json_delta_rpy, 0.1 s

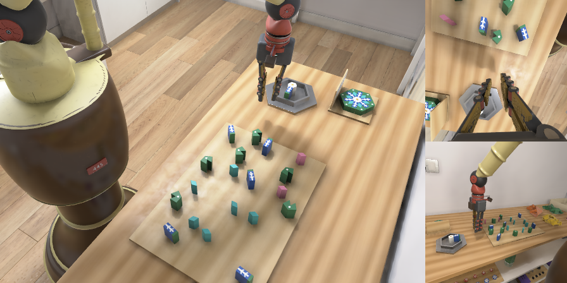R 402 484 104, -1 1 -100, -87 -50 1, 24. Camera 855 -209 773, -47 48 -74, 71 70 1

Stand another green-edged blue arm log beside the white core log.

{"arm": {"position": {"x": -1.2, "y": -27.0, "z": -0.9}, "rotation": {"roll": 0.1, "pitch": 0.0, "yaw": 3.9}}}
